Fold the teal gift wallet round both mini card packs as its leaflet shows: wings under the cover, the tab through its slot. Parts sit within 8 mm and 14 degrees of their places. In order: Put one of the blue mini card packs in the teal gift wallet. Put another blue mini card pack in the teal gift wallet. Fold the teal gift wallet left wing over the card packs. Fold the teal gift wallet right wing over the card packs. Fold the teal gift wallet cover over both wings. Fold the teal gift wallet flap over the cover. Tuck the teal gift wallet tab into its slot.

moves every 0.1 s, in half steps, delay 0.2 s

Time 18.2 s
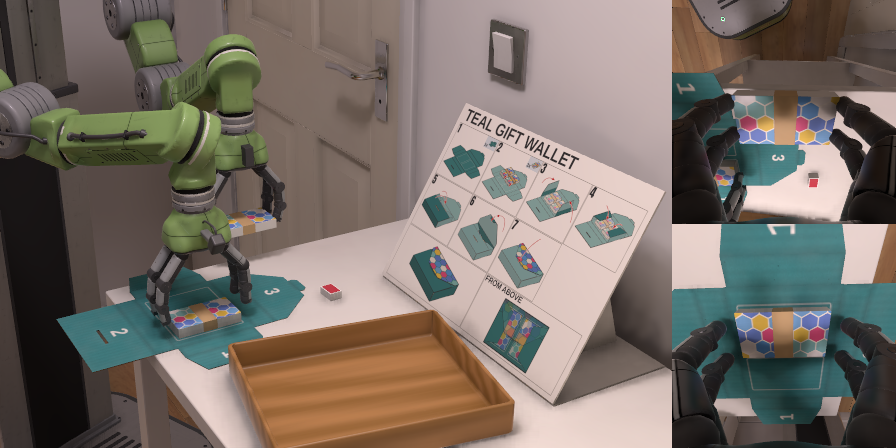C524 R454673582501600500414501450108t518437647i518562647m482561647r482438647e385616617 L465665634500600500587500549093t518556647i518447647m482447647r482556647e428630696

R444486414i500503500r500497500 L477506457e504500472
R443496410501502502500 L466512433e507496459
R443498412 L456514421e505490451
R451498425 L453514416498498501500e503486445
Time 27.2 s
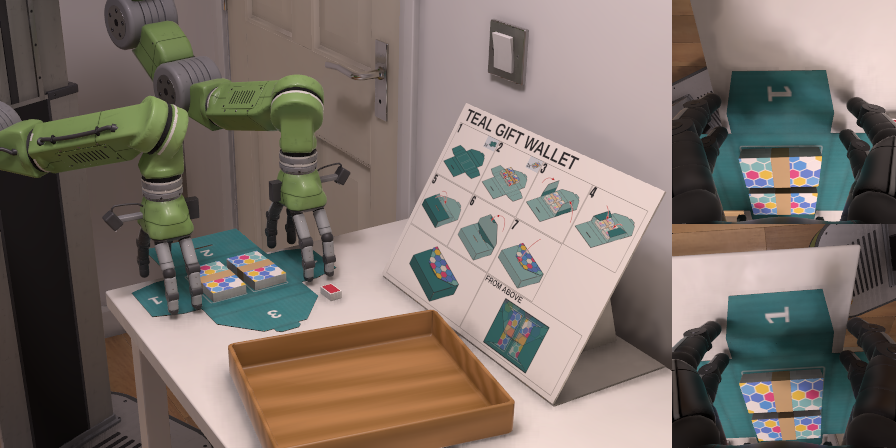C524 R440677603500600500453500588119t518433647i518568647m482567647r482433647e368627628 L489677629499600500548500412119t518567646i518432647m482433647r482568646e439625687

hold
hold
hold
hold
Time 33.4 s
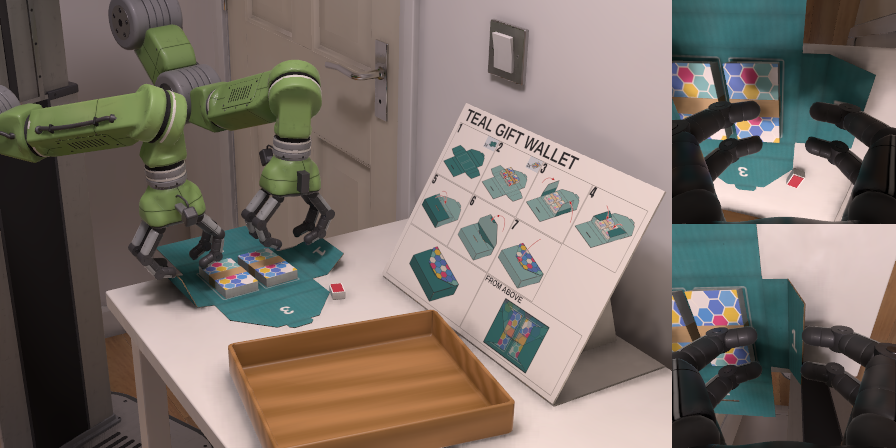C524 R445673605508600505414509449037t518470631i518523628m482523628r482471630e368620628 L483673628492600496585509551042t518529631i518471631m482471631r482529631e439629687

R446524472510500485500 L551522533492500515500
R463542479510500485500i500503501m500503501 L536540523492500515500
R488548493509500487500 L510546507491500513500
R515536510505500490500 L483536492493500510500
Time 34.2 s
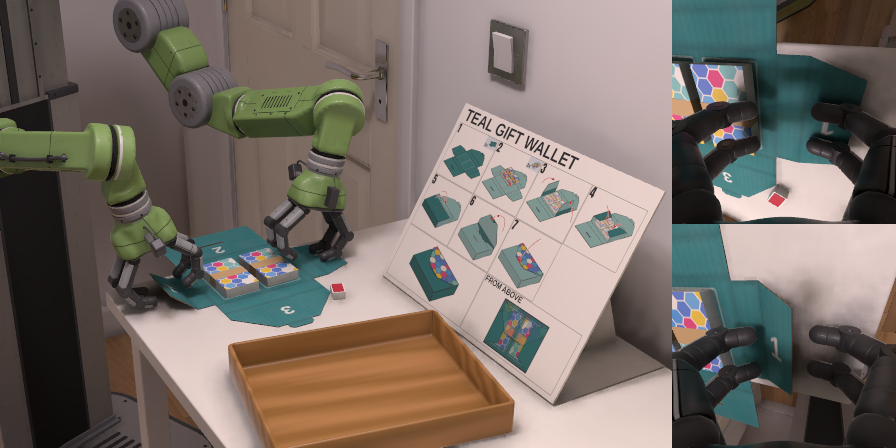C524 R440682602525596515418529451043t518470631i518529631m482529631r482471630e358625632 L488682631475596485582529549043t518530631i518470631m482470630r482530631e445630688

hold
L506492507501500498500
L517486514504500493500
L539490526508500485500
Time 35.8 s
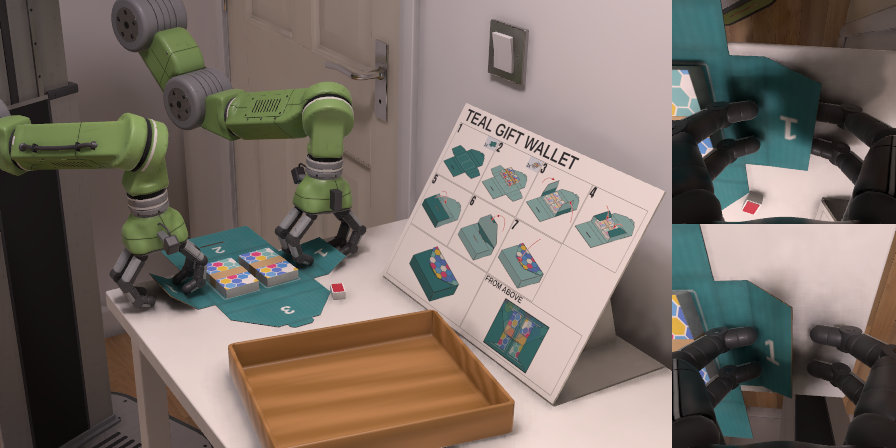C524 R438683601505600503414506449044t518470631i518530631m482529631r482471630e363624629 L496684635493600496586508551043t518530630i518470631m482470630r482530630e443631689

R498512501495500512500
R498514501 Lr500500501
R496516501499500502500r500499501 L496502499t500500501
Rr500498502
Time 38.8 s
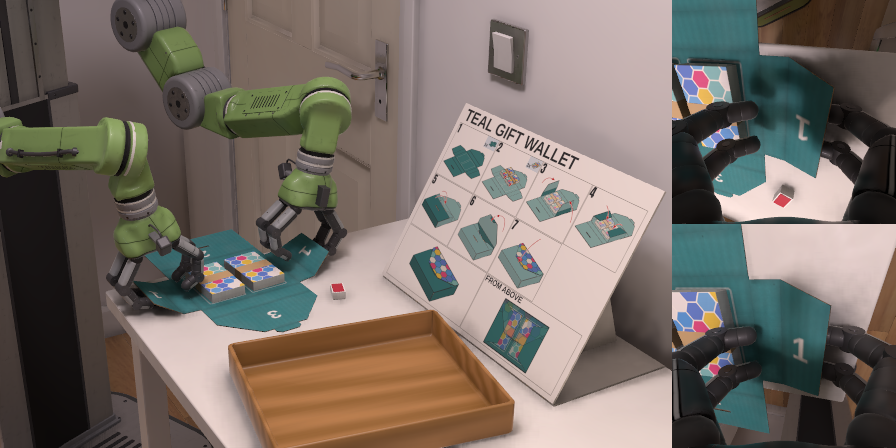C524 R439681600517598511417521448047t518470631i518532631m482532631r482470631e360624631 L487681630480597488583523551043t518530630i518470631m482470630r482530630e443631689

R511488509 L486488494
R513492509 L486494494
R510496507 L488496493
R496504499503500495500i500499499m500498499 L501504502497500505500
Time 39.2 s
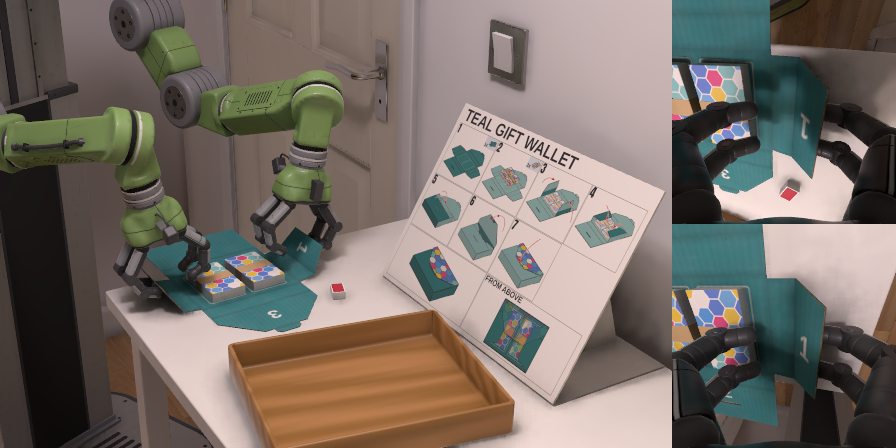C524 R441678602518598511417521448045t518470631i518531631m482531631r482470631e361624630 L485678629482598489583521552043t518530631i518470631m482470630r482530630e441630689

R483514490505500490500i500498499 L515512510494500508500
R481520491507502488500 L516520512493500510500t500500499
R488520495505502490500i500499500 L509520508494500508500
R495512497503500495500m500500501 L503512503495500506500
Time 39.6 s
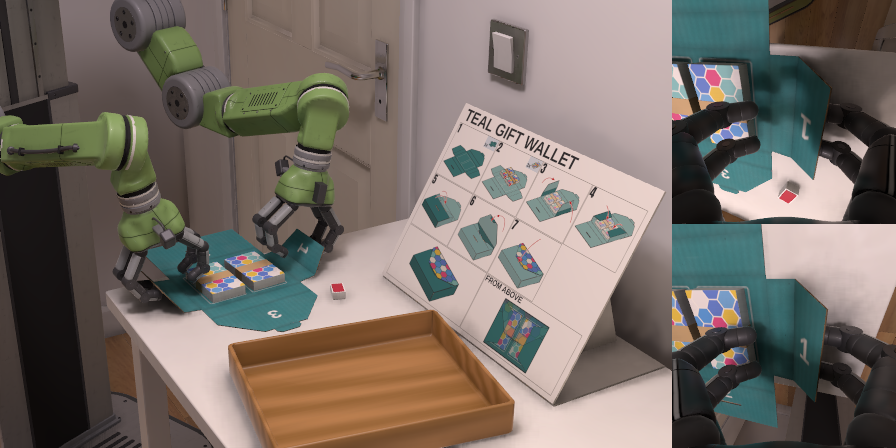C524 R440680601522597513418525449044t518470631i518530630m482530630r482470631e360624630 L486680630478597487582525551043t518530631i518470631m482470630r482530630e442631689

hold
R498500501
hold
Rm500500499
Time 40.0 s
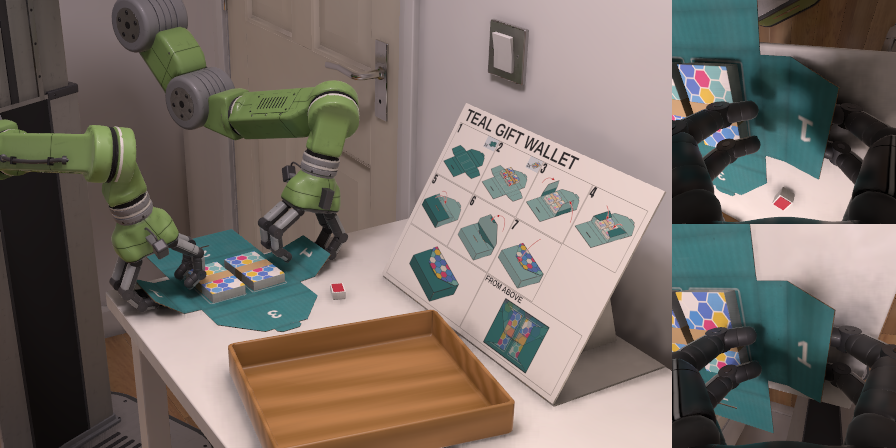C524 R440682601525596515419529450044t518470631i518529630m482530631r482470631e358625631 L487682630475595484581530550043t518530630i518470631m482470630r482530630e444631689

hold
R508500506 L491500498
R521500515 L478500490
R526498519 L473498485
R518494513 L478494490
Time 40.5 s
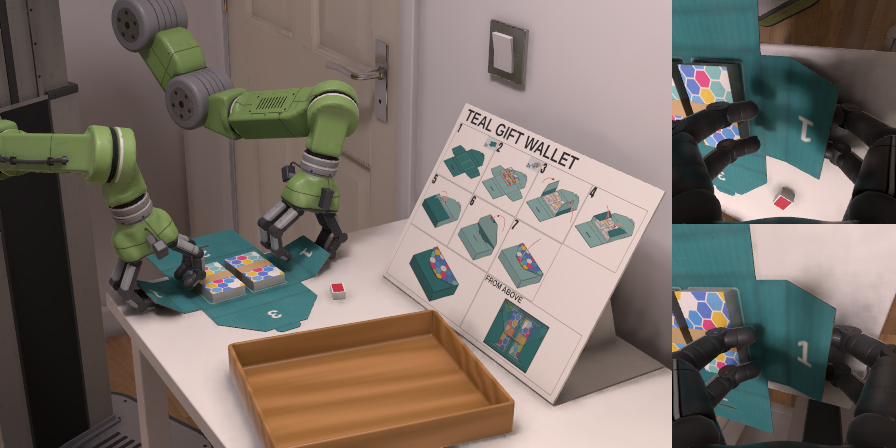C524 R440682601525596515419529450044t518470631i518529630m482530630r482470631e358625631 L486682630475596484581530550044t518530630i518470631m482470630r482530630e443631689

R513486511 L483488492
R513478511m500499500 L483480490500500500500
R518476513 L480476489r500498500
R521478515i500499500 L478478488t500498501r500498501
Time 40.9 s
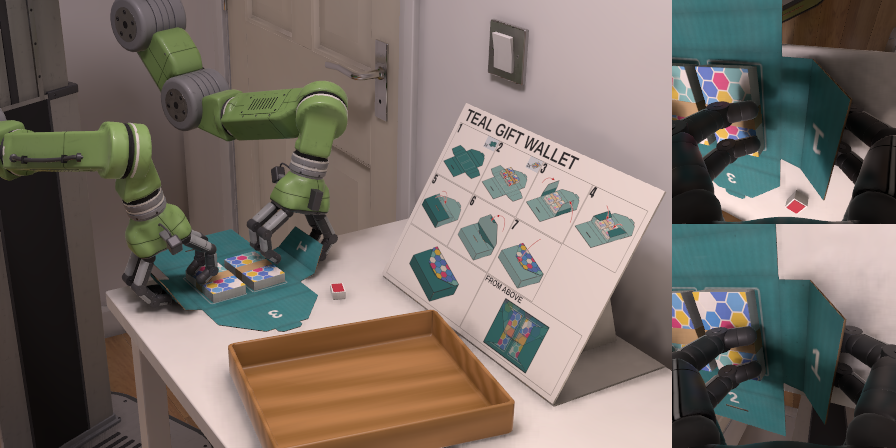C524 R444681604525596515419529449045t518470631i518530631m482531630r482470631e361626630 L482681628475596484581529550044t518531630i518470631m482470630r482531630e442632689

R518484513 L478484488
R516490512m500498501 L480490489r500498501
R504494499502500501500 L495494504499498498500
R481494478502498508500 L515494525498498492500t500499500r500499500
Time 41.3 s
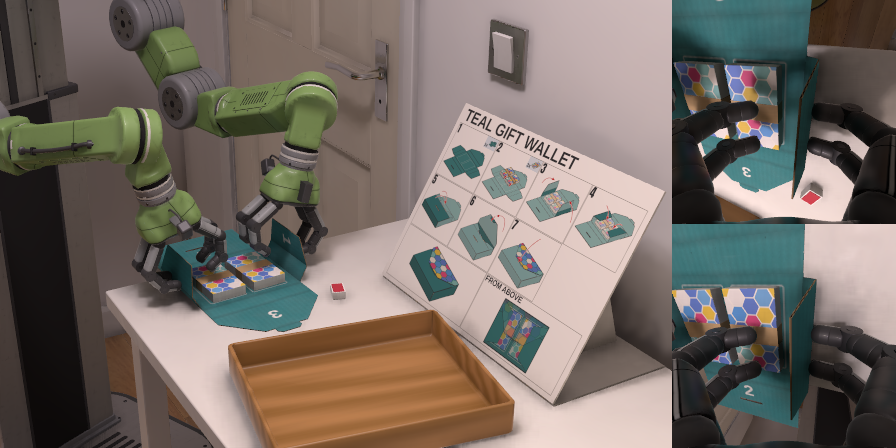C524 R448677606525596515419529449045t518470631i518530630m482530630r482470631e363625629 L478677625475596485581529550043t518530631i518470631m482470630r482530631e440631688

R486492452503498512500i500499500 L512492551497498488500
R517486429506496515500 L482486576496496485500t500500499r500500499
R540480436504496515500m500500499 L457482567495496483500r500501499
R543480477501498516500 L453482526497498484500t500501500
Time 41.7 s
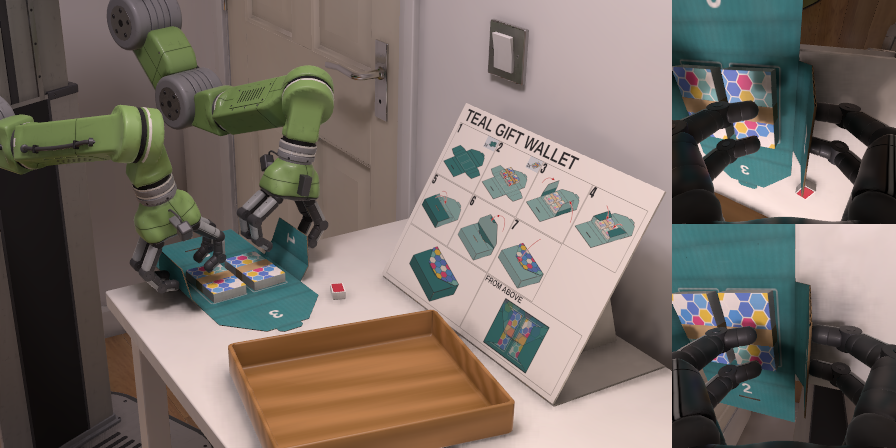C524 R447676602520596517418526449044t518470631i518530630m482529631r482470631e366624627 L480675629480596483582526551042t518529631i518470631m482470630r482529631e438632692

R544486514499498517500 L454488484500500485500
R551490531498498515500 L447494467504500484500
R549500534496500514500 L447502467504500486500
R541514528493500512500 L455514475505500488500r500499500
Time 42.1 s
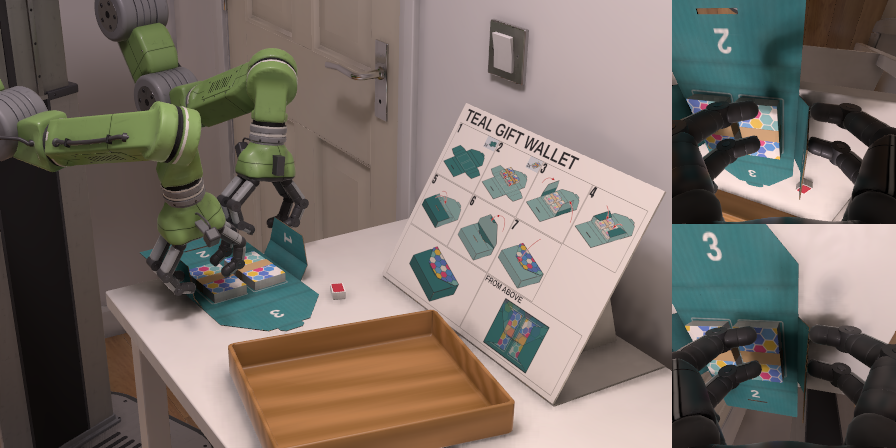C524 R455672596508598519416517448044t518470631i518529630m482530631r482470631e382619619 L471672636492598480583518552043t518530631i518470631m482470630r482530630e427635702

R526518519495500510500 L471518486504500491500
L486510494503500495500
Ri500501500 Lr500499500
hold
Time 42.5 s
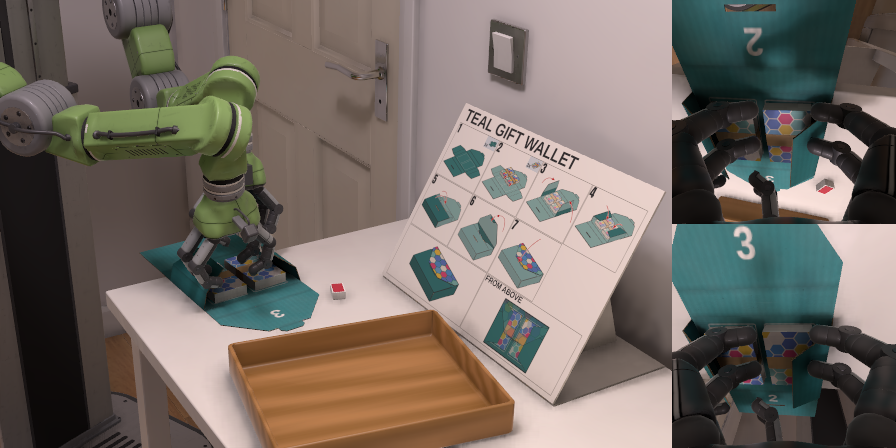C524 R464675601499599516415508447044t518470631i518529630m482530630r482470631e393616618 L463674630501599484585508553043t518530631i518470631m482470630r482530630e424636703

hold
L498500501
R500500500498500501500m500500501
R502504499498498501500 L498504501501496498500
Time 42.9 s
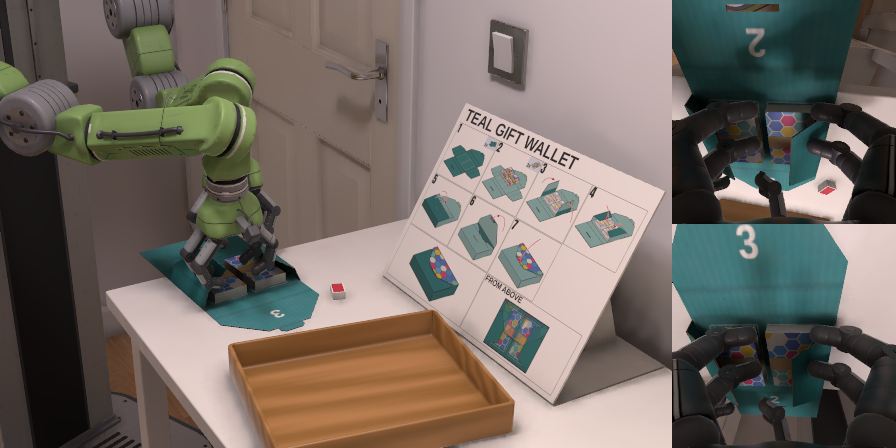C524 R464675602499599516415507447044t518470631i518530630m482530630r482470631e393617618 L462675630501599485585507553043t518530631i518470631m482470630r482530630e424636703

R502510501499494502500 L496510501501494498500r500499501
R500512500497494503500 L498512501503496495500
R498512499497498503500 L501512502r500500501
R493508498499500502500m500501500 L503510503501500498500
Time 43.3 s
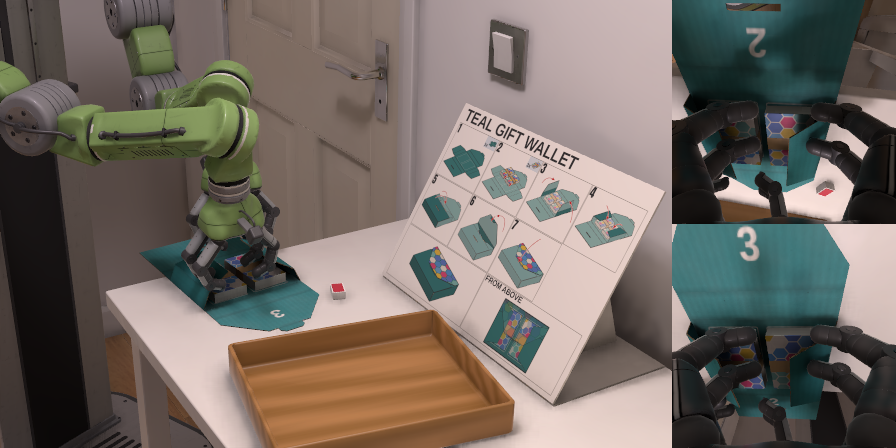C524 R465676601497599515416506446044t518470631i518530630m482529631r482470631e394616618 L462676630503599485583506555043t518530631i518470631m482470630r482529630e423636703

R493506498 L504508505
R494504500 Lr500501500
L501500502
R498500501
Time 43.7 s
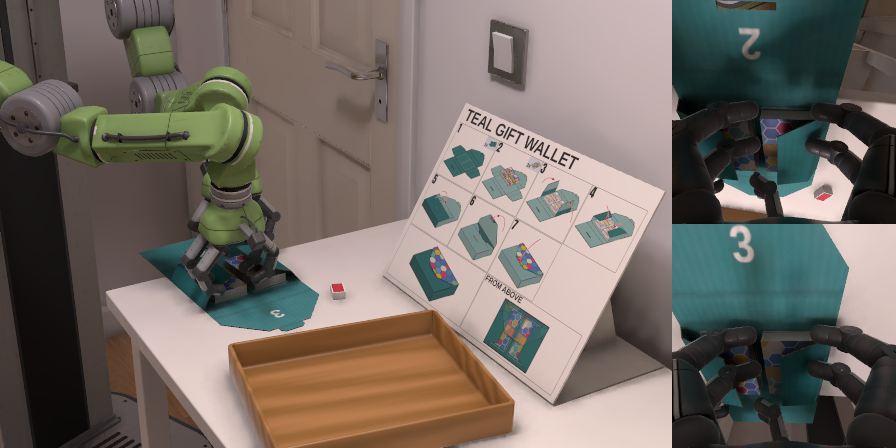C524 R464678601495599514417504445044t518470631i518530630m482529630r482470631e394617618 L463678630505599487583504555043t518530631i518470631m482470630r482529631e423637703

Lr500502500
Rm500501501
hold
hold
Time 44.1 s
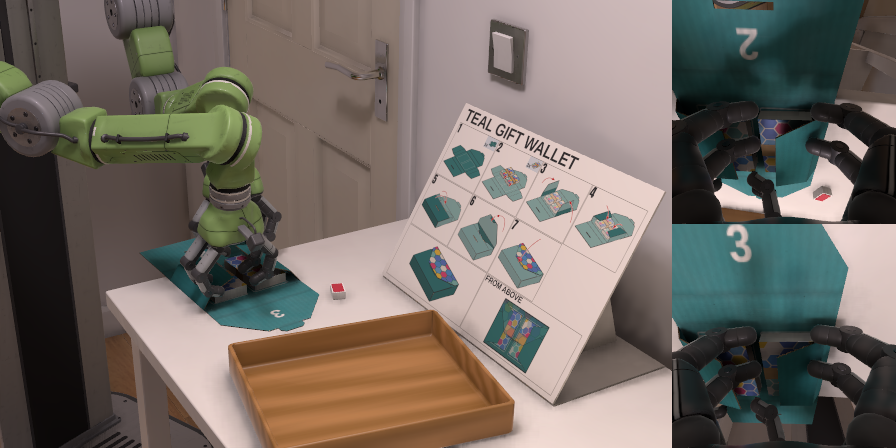C524 R464678601495599514417504445044t518470631i518530630m482530630r482470631e394617618 L463678631505599486583504555043t518530631i518470631m482470630r482529631e423637703

hold
R498484501498500501500 L496484501501500498500
R501470502497500503500 L496470499
R506460507497500505500m500501500 L493462496503500495500
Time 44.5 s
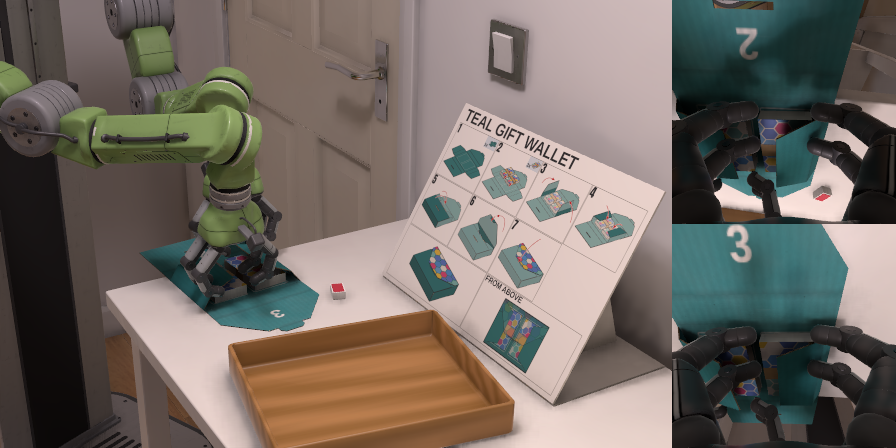C524 R464678601495599514417504445044t518470631i518530630m482530631r482470631e394617618 L463678631505599486583504555043t518530631i518470631m482470630r482530630e423637703

R511462509 L488464493r500499500
R518468513499500502500m500500499 L480470489
R519480515m500499499 L477478486
R513488511 L483488490
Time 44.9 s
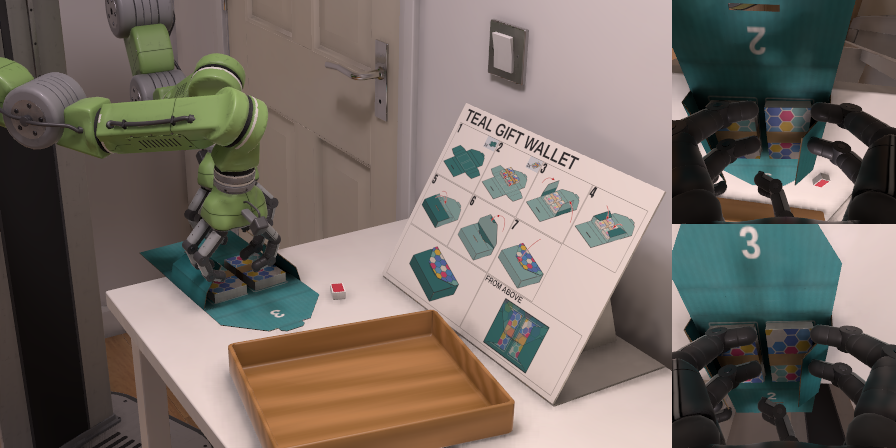C524 R465671602493599512417501445044t518470631i518530630m482531631r482470631e396613618 L462671630507599488583501555043t518530631i518470631m482470630r482531631e424635702

Rm500499500
hold
hold
hold
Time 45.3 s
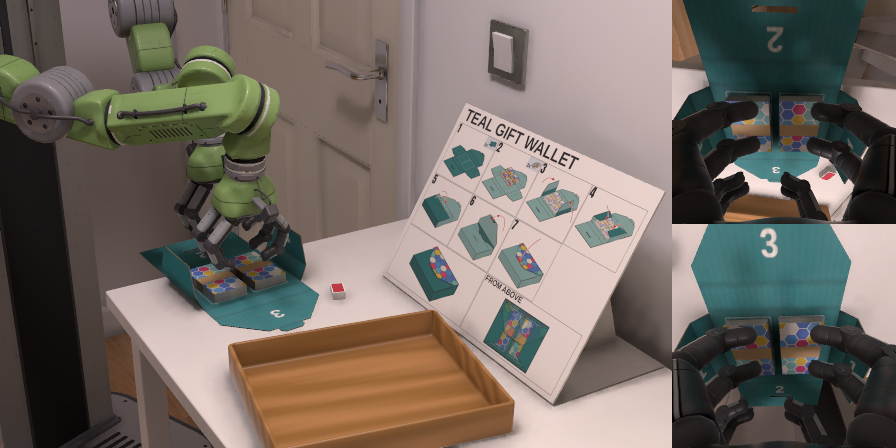C524 R468669603492599512417500445044t518470631i518530630m482530630r482470631e399611619 L459669628507599488583500555043t518530631i518470631m482470630r482530631e424634701

hold
R480506489 L518506513
R459512474 L541512526
R442512465 L555512538
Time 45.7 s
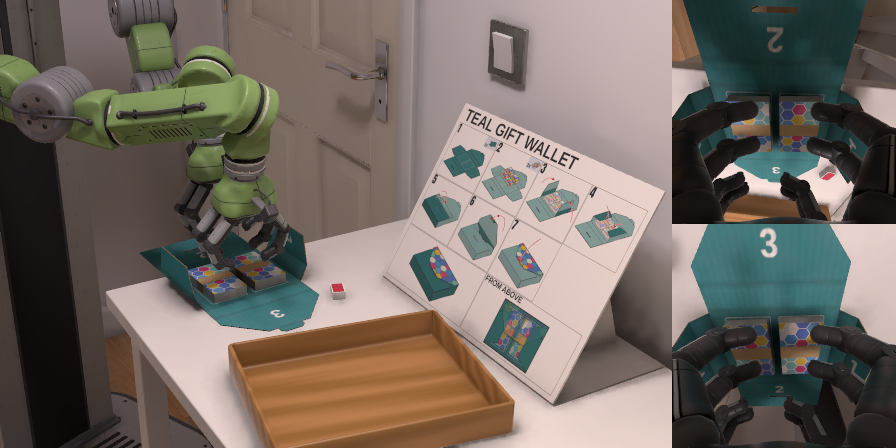C524 R468669603492599512417500445044t518470631i518530630m482530630r482470631e399612619 L459669628507599488583501555043t518530631i518470631m482470630r482530631e424634701

R435508461 L560508543501500498500
R435506461 L560504543
R439506461 L557504540
R449504467 L549504534
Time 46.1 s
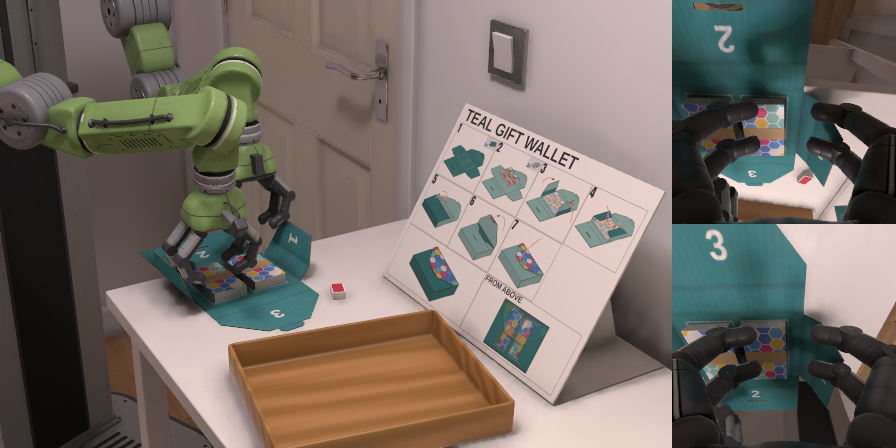C524 R456671596493599512417500445044t518470631i518530630m482530630r482470631e391614618 L471671636507599488583500555043t518530631i518470631m482470630r482530631e424635702

R462506476 L539506526
R485512492 L515512510
R509518508e508498500 L490516495e500506500
R531512522 L465512479
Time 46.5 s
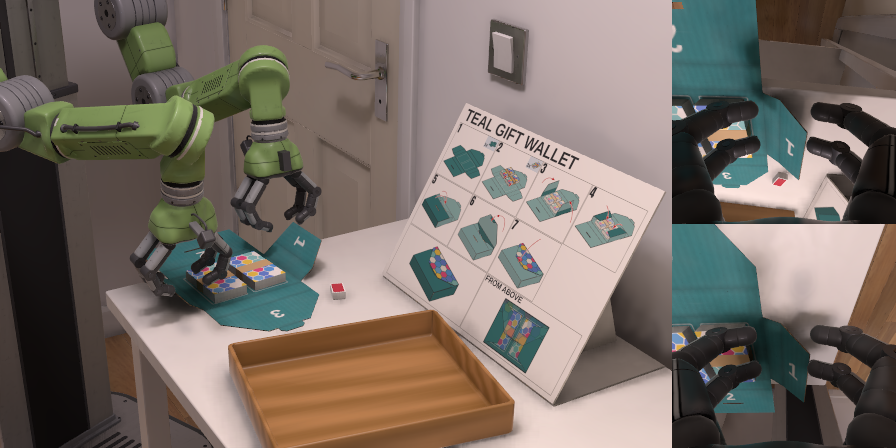C524 R447672589493599512417500445044t518470631i518530630m482530630r482470631e384615618 L480673642508599488583500555043t518530631i518470631m482470630r482530631e426634703

R544502531 L450502471
R552492535 L445494468
R550488536 L447490467
R545488533 L452490470
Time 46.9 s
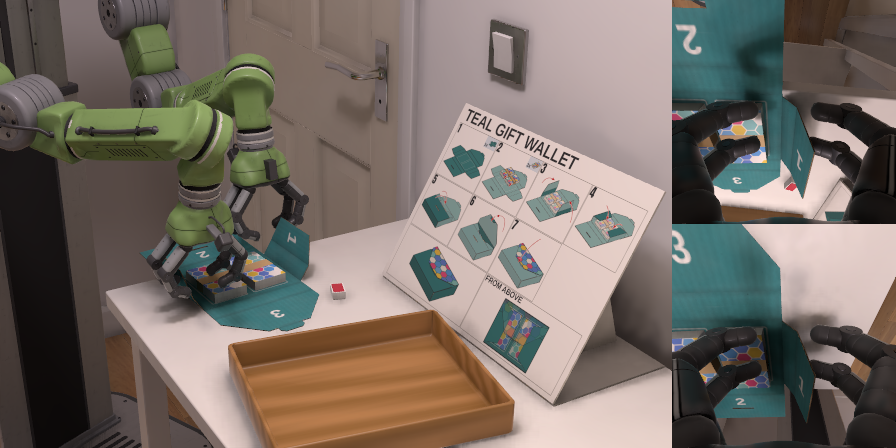C524 R454675594492599512417500445044t518470631i518530630m482530630r482470631e387614618 L473674637508599489583499555043t518530631i518470631m482470630r482530631e424636703

R542494530 L454492472
R536498525 L462498476
R529502521 L470502482
R516500512 L481502491
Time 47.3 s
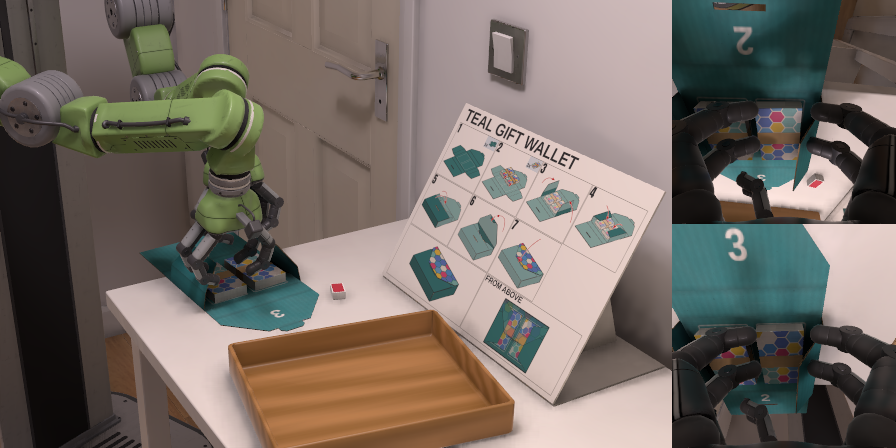C524 R463673600492599512417499445044t518470631i518530630m482530631r482470631e395613618 L464673631508599489583499555043t518530631i518470631m482470630r482530631e424635702

hold
hold
hold
R509494508505500490500 L488494493494500508500
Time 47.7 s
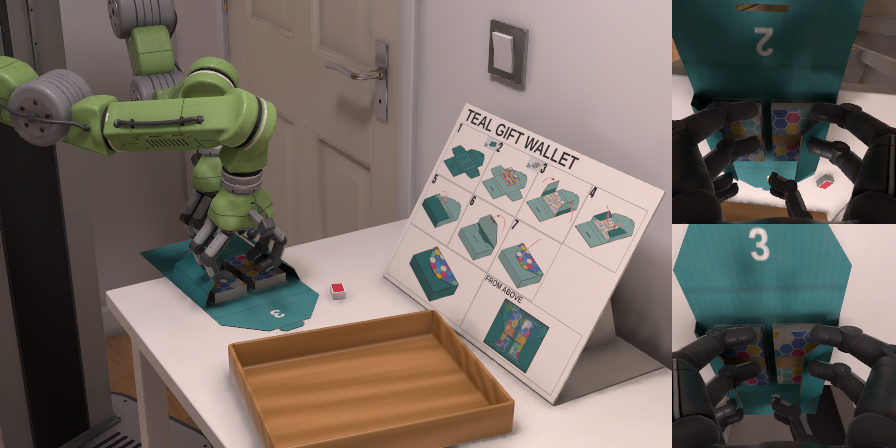C524 R467673602492599512417500445044t518470631i518530630m482530631r482470631e398613618 L461673629508599489583499555043t518530631i518470631m482470630r482530631e424636702

R521492515510500483500 L477492484488500516500
R526492519511500482500 L472492481487500518500
R524496518512500484500 L472496483490500517500
R516498512 L483500490
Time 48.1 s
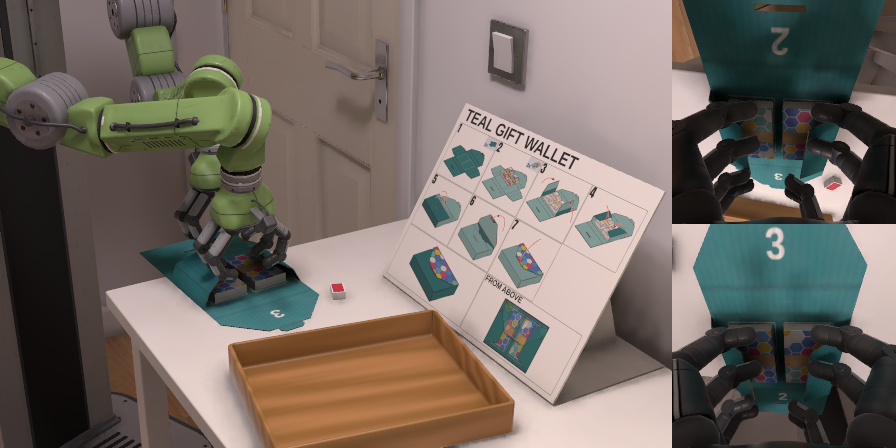C524 R470672604499599516417508445044t518470631i518530630m482530631r482470631e397614618 L458672627501599484583508555043t518530631i518470631m482470630r482530631e424636702

R504502505499500498500 L493502498500500500500
R496504499492500509500 L501504504505500490500
R490508495488500516500 L506508507510500485500
R488508493489500518500 L509510508511500482500
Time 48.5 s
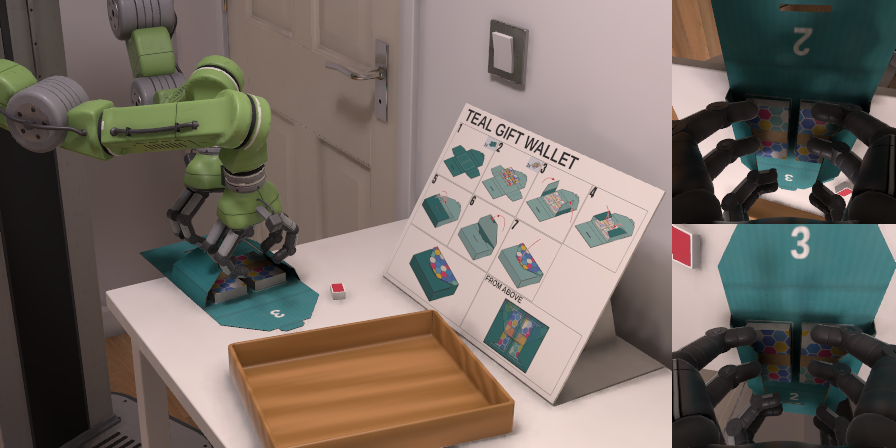C524 R472672606503598519418513445044t518470631i518530630m482529630r482470631e397615618 L455672625497598481583513555043t518530631i518470631m482470630r482530631e424636701

R485510492489500518500 L511510509511500482500
R483510492490500515500 L513508511510500485500
R485508492491500513500m500501500 L513508511509500487500
R488504495 L509506508r500502501
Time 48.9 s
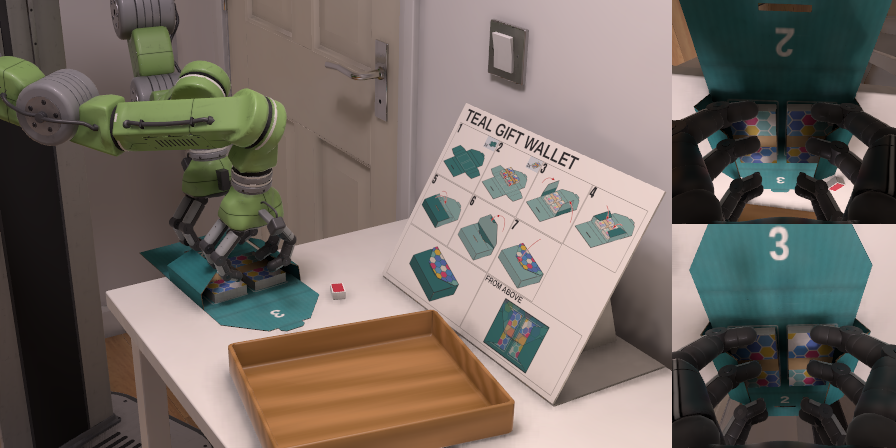C524 R470674605491599511417498445044t518470631i518530630m482529630r482470631e401613619 L457674627509599489583498555043t518530631i518470631m482470630r482529630e423636701

hold
Rm500501501
Rm500501501
R500502500 L498500501499500498500
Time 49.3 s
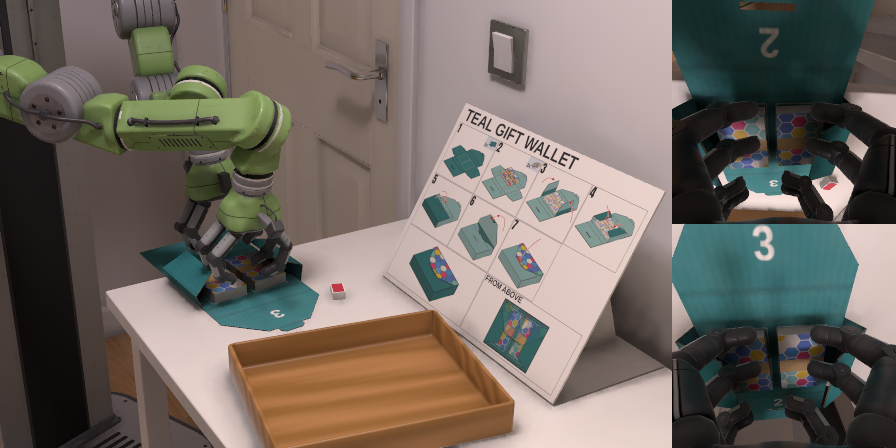C524 R468675603486599508417493445044t518470631i518530630m482529630r482470631e402612619 L459675628513599492583493555043t518530631i518470631m482470630r482529630e423636701

R501506502 L503504503503500495500r500502501
R501512504 L506510507506500492500
R503514503501500498500 L506514507506500492500
R503516503503500495500 L506518505
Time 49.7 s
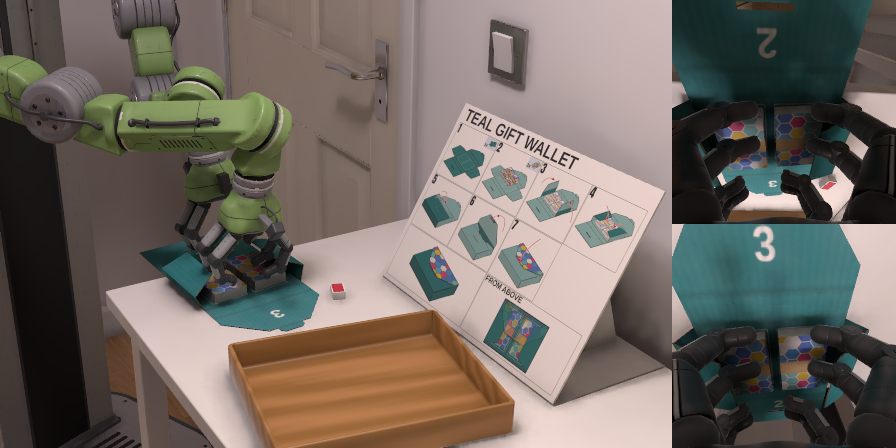C524 R468676604486599508417493445044t518470631i518530630m482530631r482470631e402612619 L460676628515599494583491555043t518530631i518470631m482470630r482529631e423636701

R501514502504500493500 L503516503499500502500r500502500
R499512502504500493500 L501510502494500508500
R499512502504500493500 L498506501492498509500
R501508504m500501500 L496504501494498508500
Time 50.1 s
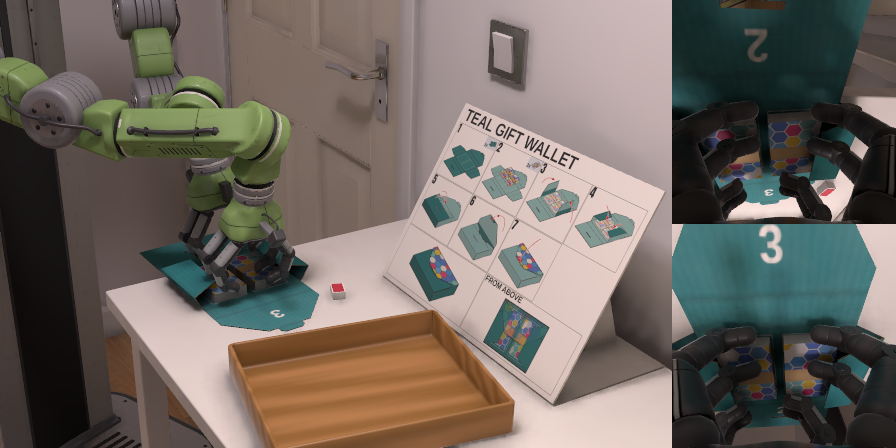C524 R469679604489599510417497445044t518470631i518530630m482530631r482470631e402614619 L461679629517598495583489555043t518530631i518470631m482470630r482530631e423637701

R501504502501500498500 L496502499497500505500
hold
L500500500
Lr500500501
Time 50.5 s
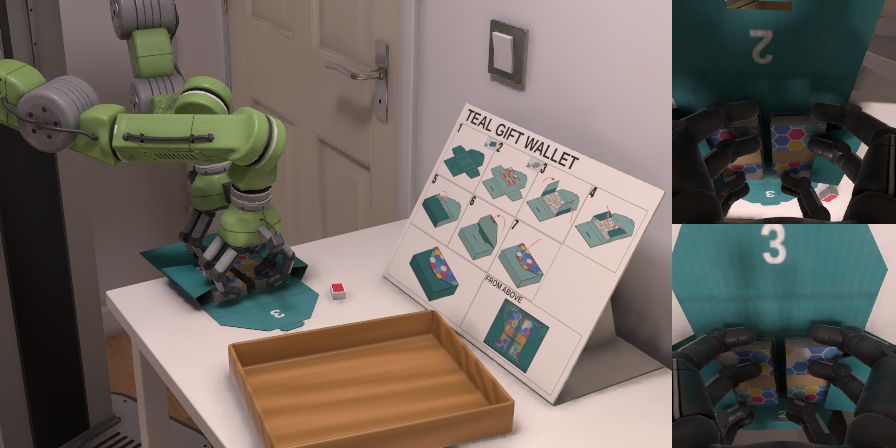C524 R470681604492599512417500445044t518470631i518530630m482530631r482471631e400615619 L460680629512599492583494556043t518530631i518470631m482470630r482531631e423637702

Rr500499500
hold
Lr500500499
hold
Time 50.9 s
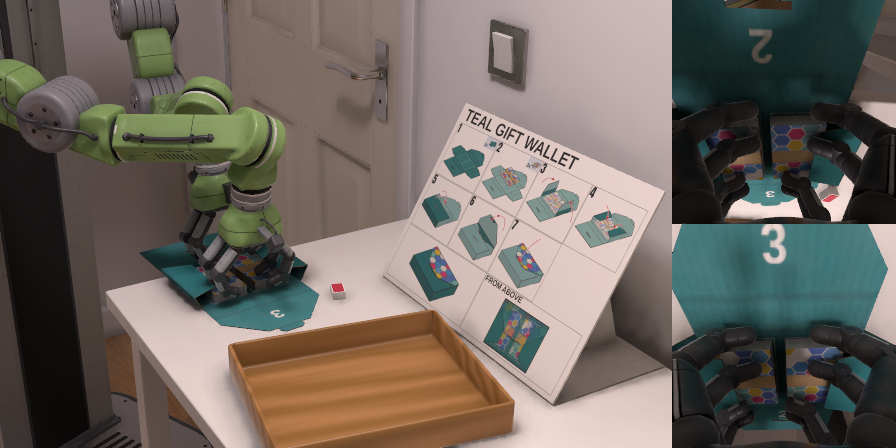C524 R470681604492599512417500445044t518470631i518530630m482530631r482471630e400615619 L461680629512599492583495555043t518530631i518470631m482470630r482530631e423637702

R501498504503500495500 L493500498497500503500
R506496507504500493500 L488500495495500506500r500501500
R509496508504500493500 L486500494496500507500
R508498506m500499500 L488500493497500505500r500500501
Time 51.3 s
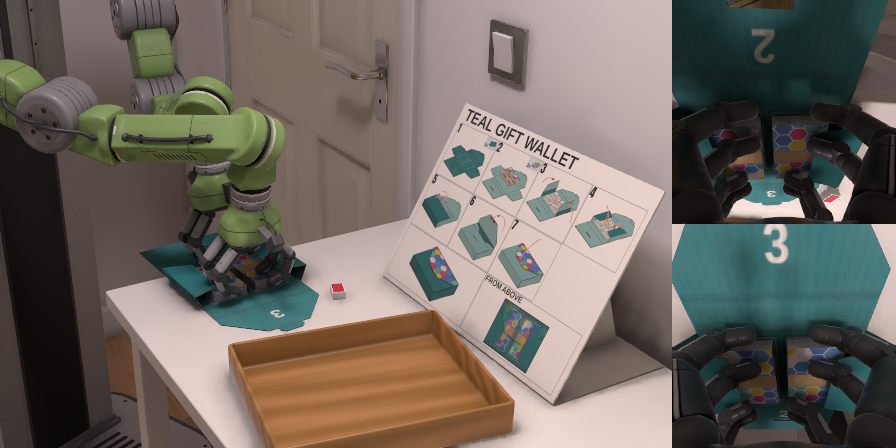C524 R470681605494599513417502445044t518470631i518530630m482530631r482470630e400616619 L460680628511599490583496555043t518530631i518470631m482470630r482530630e423637702

R506502505499500502500
R501504504496500507500 L498498499498500501500
R499504502 L504488505497500503500
L509478510495502506500
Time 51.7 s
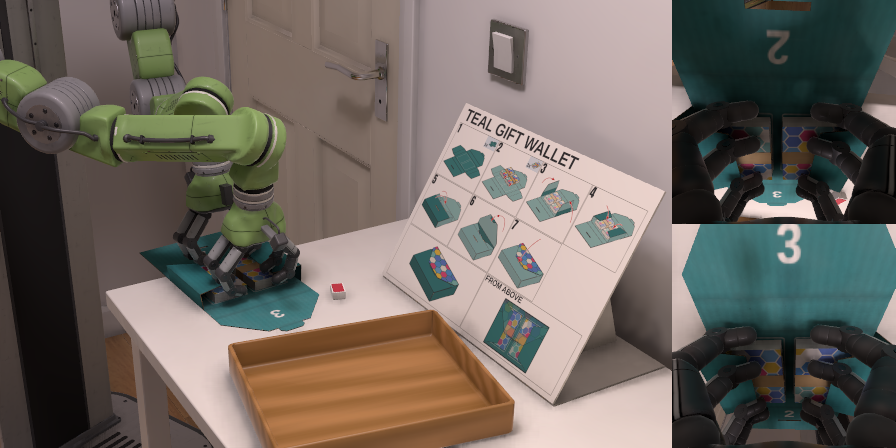C524 R472681606494599513417503445044t518470631i518530630m482530630r482470630e401616619 L458681627508599489583499556043t518530631i518470631m482470630r482530631e423637702

R498502501498500501500 L509470508498514501500
L504470505500528494500
Rm500500501r500500501 L496468509501536489500
L495466520502538487500
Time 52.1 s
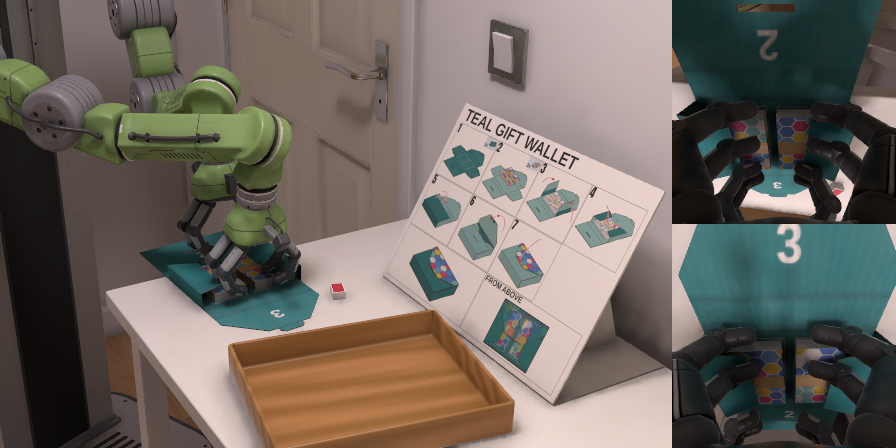C524 R472681606492599512417500445044t518470631i518530630m482530630r482470630e402615619 L460676628506599486587501550043t518530631i518470631m482470630r482530631e423637703

L493474535502540487500
L494484543503540489500
L495494549503538489500
L495498549501536487500
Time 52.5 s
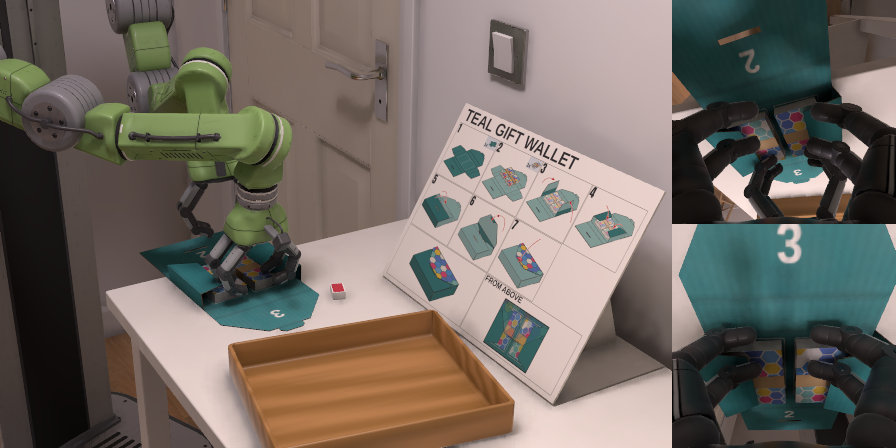C524 R472681606492599512417500445044t518470631i518530630m482530630r482470630e402615619 L459670633511598485597493524043t518530631i518470631m482470630r482530631e421635707

L494500550501538487500
L492500550502538487500
Rr500499501 L494498550502538487500
L494500550502538487500
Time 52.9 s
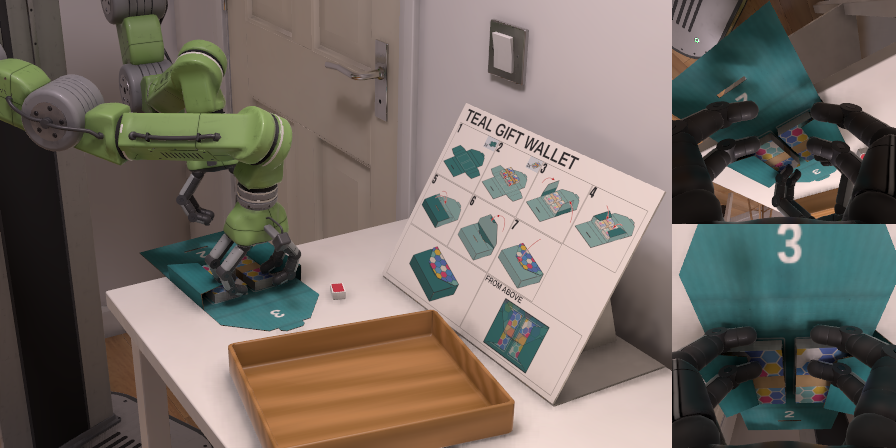C524 R472681606492599512417500445044t518470631i518530630m482530631r482471630e402615619 L458670643515597482599484497043t518530631i518470631m482470630r482530631e416634717

L494500550502538487500
L494502550502538487500
L493508548503538489500
L492514544501538489500
